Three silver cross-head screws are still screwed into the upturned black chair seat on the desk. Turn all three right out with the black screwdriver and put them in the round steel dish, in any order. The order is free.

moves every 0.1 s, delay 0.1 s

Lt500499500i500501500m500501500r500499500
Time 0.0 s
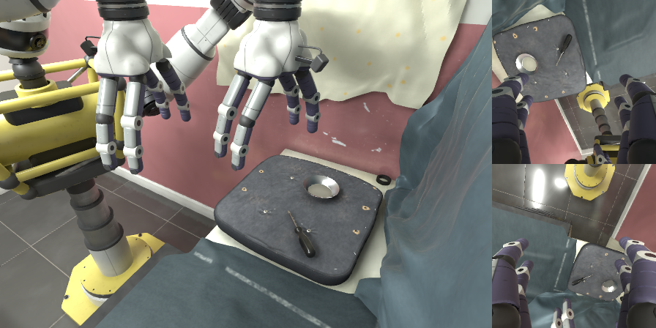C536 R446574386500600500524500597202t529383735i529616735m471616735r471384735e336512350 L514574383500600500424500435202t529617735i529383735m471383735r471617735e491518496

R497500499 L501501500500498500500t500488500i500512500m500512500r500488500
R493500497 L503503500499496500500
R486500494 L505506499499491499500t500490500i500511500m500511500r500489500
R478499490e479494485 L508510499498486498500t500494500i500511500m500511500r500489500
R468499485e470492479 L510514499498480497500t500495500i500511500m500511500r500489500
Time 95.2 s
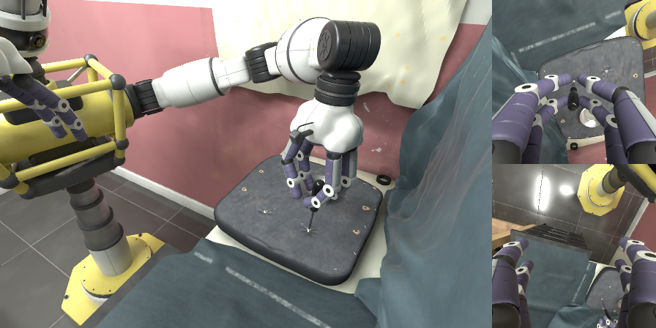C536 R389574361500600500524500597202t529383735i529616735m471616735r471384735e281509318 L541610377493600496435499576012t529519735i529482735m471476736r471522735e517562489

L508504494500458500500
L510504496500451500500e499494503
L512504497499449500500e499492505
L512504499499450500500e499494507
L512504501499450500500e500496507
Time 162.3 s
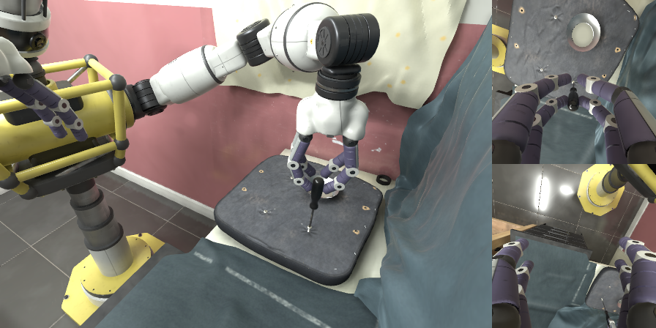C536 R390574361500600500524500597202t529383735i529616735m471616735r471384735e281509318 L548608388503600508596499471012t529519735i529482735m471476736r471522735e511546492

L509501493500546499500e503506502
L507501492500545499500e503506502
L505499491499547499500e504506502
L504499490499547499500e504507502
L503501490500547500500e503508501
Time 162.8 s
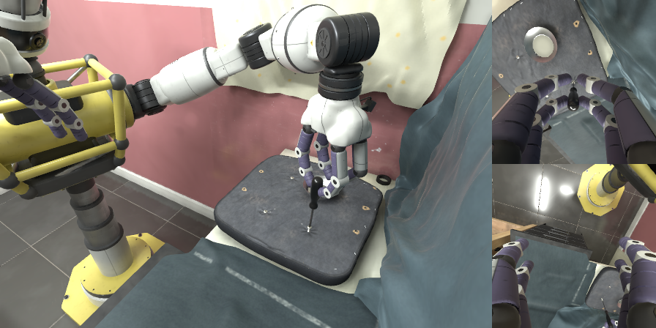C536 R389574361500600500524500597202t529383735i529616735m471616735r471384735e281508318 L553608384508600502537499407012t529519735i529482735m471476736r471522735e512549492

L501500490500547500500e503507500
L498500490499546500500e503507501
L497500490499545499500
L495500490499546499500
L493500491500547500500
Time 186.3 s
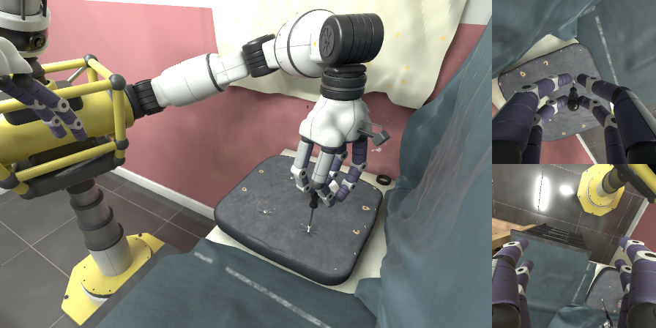C536 R389574361500600500524500597202t529383735i529616735m471616735r471384735e281509318 L550608376504600494421499438012t529519735i529482735m471476735r471522735e515556490

L507504510499453499500
L506504510499452500500e498492507
L504504510499452500500
L502504510500452499500
L500504511500452499500
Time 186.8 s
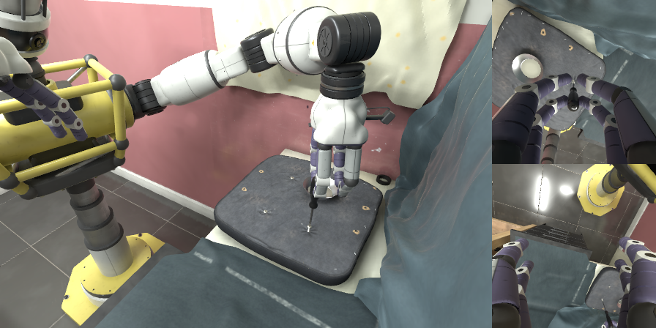C536 R389574361500600500524500597202t529383735i529616735m471616735r471384735e281509318 L553607382508600499508498400012t529519735i529482735m471476735r471522735e514552492

L497504510500452499500
L496504510501452500500e496492501
L494504508501451500500e495491500
L493504507501452500500e496493499
L492504506501452499500e497495498
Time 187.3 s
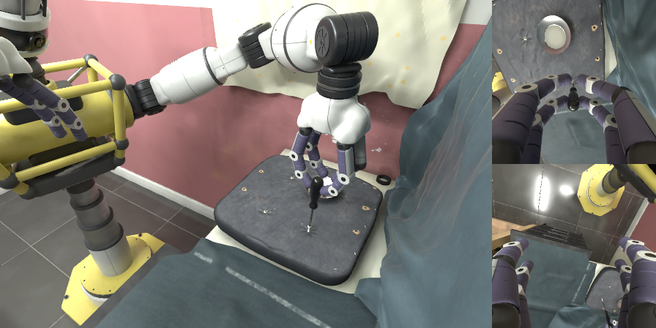C536 R389574361500600500524500597202t529383735i529616735m471616735r471384735e281509318 L550607386506600505577498436012t529519735i529482735m471476735r471522735e512549493

L491504504501451500500e496494498
L490504503501452500500
L490504501501452500500
L490504498501452500500
L491504496501453501500
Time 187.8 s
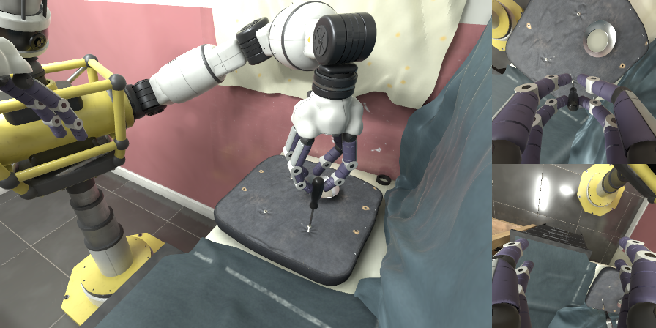C536 R389574361500600500524500597202t529383735i529616735m471616735r471384735e281509318 L544607388500600507595498530012t529519735i529482735m471476735r471522735e510545492

L492504495501453501500e495493494
L493504494501452501500e494491495
L494504492501451501500
L495504491501451501500
L497504491501458501500
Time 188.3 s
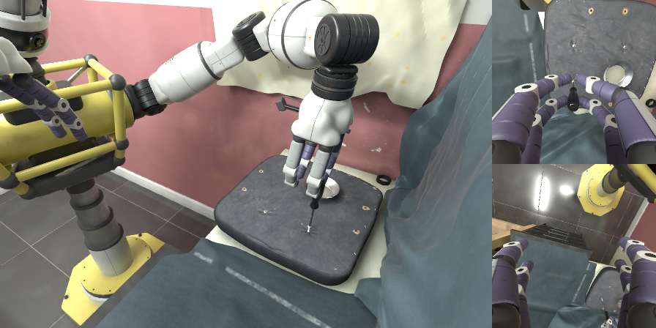C536 R389574361500600500524500597202t529383735i529616735m471616735r471384735e281509318 L540607384494600505544499590012t529519735i529482735m471476735r471522735e508541491

L499504493500468501500
L500504497500482501500
hold
L501504500
hold
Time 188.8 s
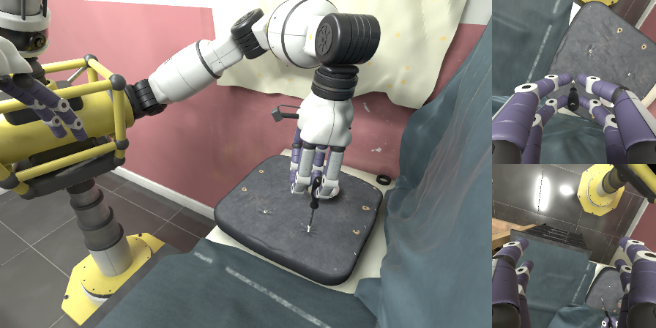C536 R389574361500600500524500597202t529383735i529616735m471616735r471384735e281509318 L539607382493600502507499600012t529519735i529482735m471476735r471522735e507540490

L501503500501501501500
L501501503501511500500
L502499505500523500500
L503499508500536501500
L505499510501545501500e503506500
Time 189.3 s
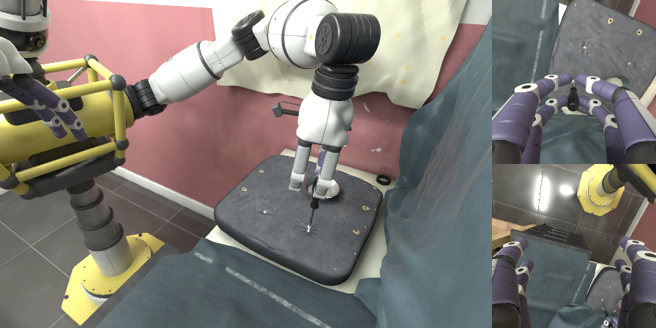C536 R389574361500600500524500597202t529383735i529616735m471616735r471384735e281509318 L540607383493600504532499595012t529519735i529482735m471476736r471522735e507541490

L506500509501548500500e502504500
L507500507500546499500e503504501
L509500506500547499500e504505500
L510500504501546499500e503506500
L510500503501546499500e503505500
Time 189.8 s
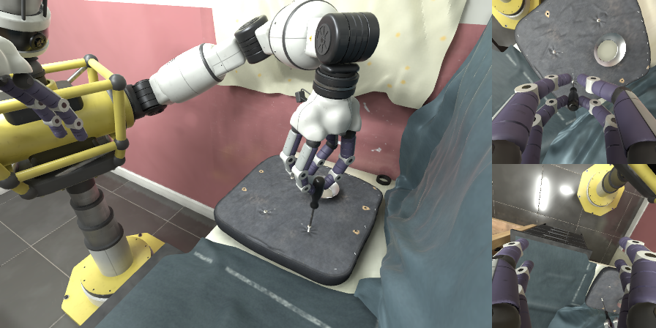C536 R390574361500600500524500597202t529383735i529616735m471616735r471384735e281509318 L544607388499600508594499533012t529519735i529482735m471476736r471522735e509544492

L510500501500546499500e504505501
L511500499500546500500e503505501
L510501497500547499500
L509500494500547499500
L508499493500546499500
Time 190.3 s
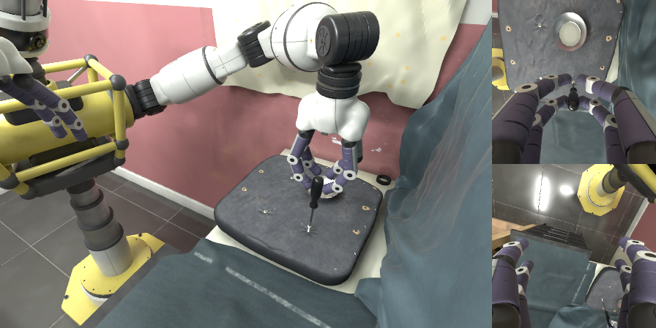C536 R390574361500600500524500597202t529383735i529616735m471616735r471384735e281509318 L550607387505600506585499447012t529519735i529482735m471476736r471522735e511547492

L507500492500547499500
L506501491500546499500e503506502
L504500490499547499500e503504502
L502499490499547500500e503505502
L500500490499546500500e503506501
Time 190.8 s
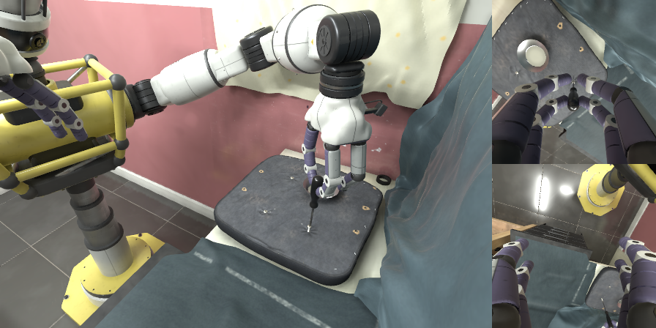C536 R389574361500600500524500597202t529383735i529616735m471616735r471384735e281509318 L553607382508600500511499401012t529519735i529482735m471476736r471522735e513551492

L499501490500546499500
L497500490500546499500
L495499491499546500500
L493500492499546500500
L492501493500546500500
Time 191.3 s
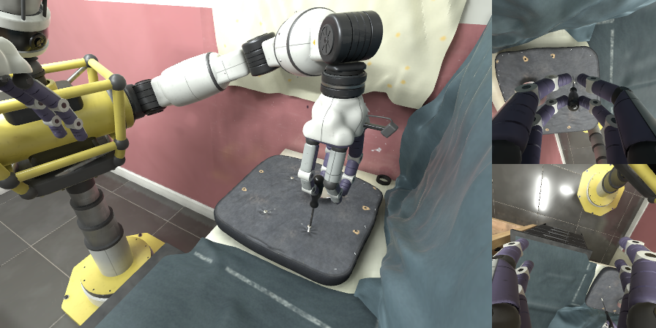C536 R389574361500600500524500597202t529383735i529616735m471616735r471384735e281509318 L551607376505600493429499429012t529519735i529482735m471476736r471522735e515555491

L490500495500546500500e501504497
L490500496500546500500e501504496
L490499499500548500500e501505497
L489500500500549500500e501505497
L489501502500548500500
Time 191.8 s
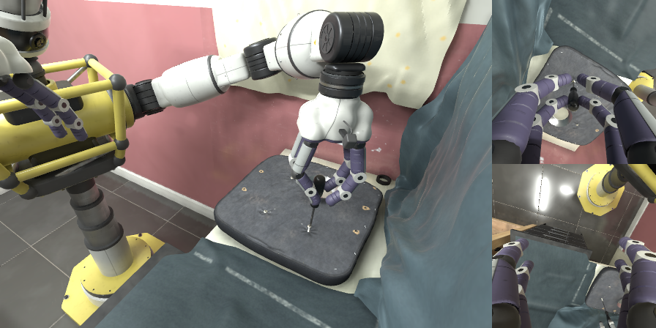C536 R389574361500600500524500597202t529383735i529616735m471616735r471384735e281509318 L545607374498600492402499521012t529519735i529482735m471476736r471522735e516559489

L489500504501549501500
L492501505501544501500
L494502505501535500500
L498503503501516500500
L501504499501491500500
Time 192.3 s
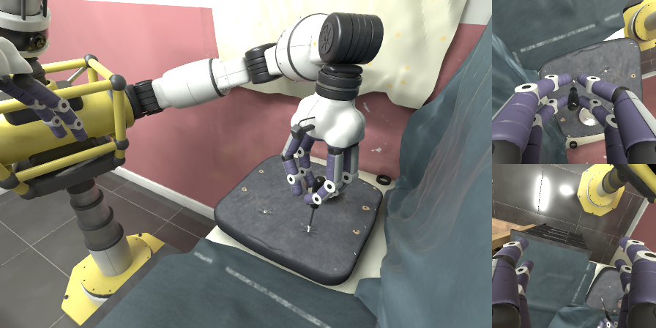C536 R389574361500600500524500597202t529383735i529616735m471616735r471384735e281509318 L541607377493600496438499579012t529519735i529482735m471476736r471522735e517562488

L505504495500471501500e499495502
L508504494500458501500
L510504495500451500500
L511504497499450500500
L512504499499449500500
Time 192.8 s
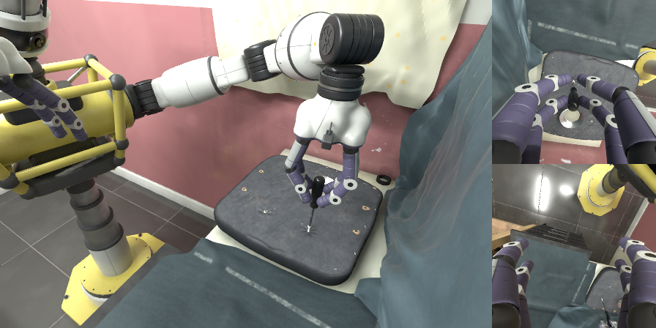C536 R389574361500600500524500597202t529383735i529616735m471616735r471384735e281509318 L545607374498600493401499517012t529519735i529482735m471476735r471522735e516559488

L513504501499450500500
L512504502499452500500e499494508
L510504505499452500500e499492509
L509504507499452500500
L509504508499453499500
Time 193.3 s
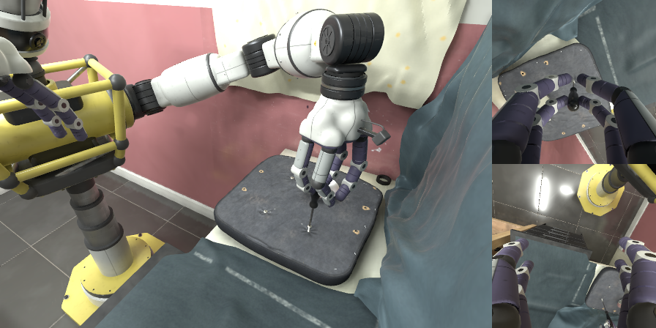C536 R389574361500600500524500597202t529383735i529616735m471616735r471384735e281509318 L551607376504600494427499432012t529519735i529482735m471476735r471522735e515556490

L507504509499452499500
L505504510499452499500
L504504510500453499500e497492505
L502504510500453500500e497492503
L499504510500452500500e497492503
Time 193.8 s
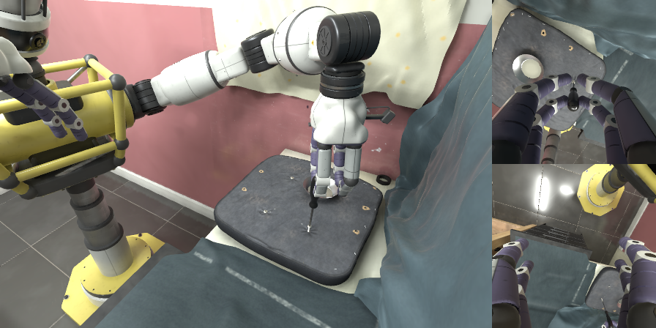C536 R389574361500600500524500597202t529383735i529616735m471616735r471384735e281509318 L553607382508600499507498400012t529519735i529482735m471476735r471522735e514552492

L498504511500451499500
L496504510501452499500
L494504508501453500500
L493504507501452500500
L492504506501451500500e495492500
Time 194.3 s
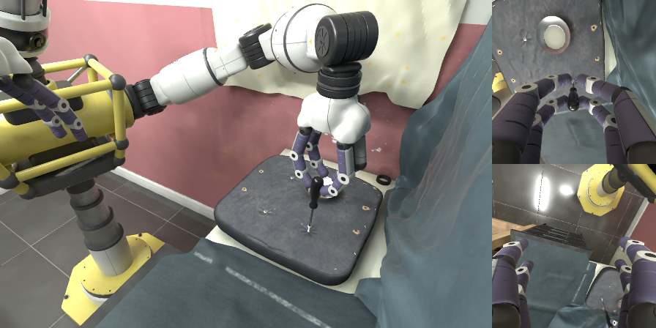C536 R389574361500600500524500597202t529383735i529616735m471616735r471384735e281509318 L550607387505600505583498444012t529519735i529482735m471476735r471522735e512549493

L491504504501453500500
L490504502501453500500
L490504500501452500500
L490504499501453500500
L491504497501453500500e495492496
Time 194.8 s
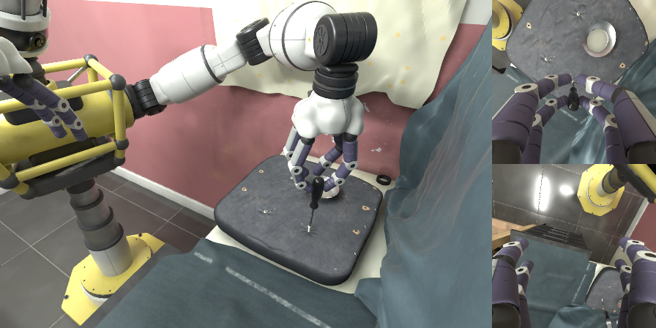C536 R389574361500600500524500597202t529383735i529616735m471616735r471384735e281509318 L545607388500600507598498521012t529519735i529482735m471476735r471522735e511546492

L491504495501453501500
L492504493501451501500
L494504491501452501500
L495504491501452501500
L497504492501459501500
